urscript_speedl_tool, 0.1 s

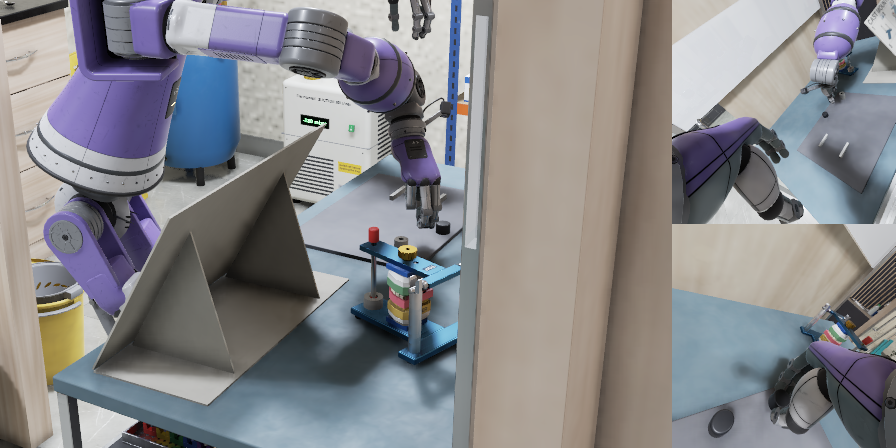R 149 739 1722, 0 100 -1, 21 -1 -98, 19, tips 15 29 124, 24 64 125, 6 62 125, -10 41 60. L 139 505 2126, 0 100 0, -58 0 81, 58, tips 14 -10 124, 23 -83 126, 6 -83 125, -10 -40 66. Base. Camera 798, 0 40 92, 100 0 0

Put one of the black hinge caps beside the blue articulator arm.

speedl(in_tool([-0.002, 0.026, -0.218, 0.00, 0.02, 0.00]), a=5) # right
rq_move(243) # right
set_thumb([0.004, -0.011, 0.002]) # right
set_index([0.000, 0.000, 0.000]) # right
set_middle([0.000, 0.000, 0.000]) # right
set_ring([0.000, 0.000, 0.000]) # right
speedl(in_tool([0.000, 0.000, 0.000, 0.00, 0.00, 0.00]), a=5) # left
rq_move(100) # left
set_thumb([0.000, 0.000, 0.000]) # left
set_index([0.000, 0.000, 0.000]) # left
set_middle([0.000, 0.000, 0.000]) # left
set_ring([0.000, 0.000, 0.000]) # left
set_base([0.000, 0.000, 0.00])
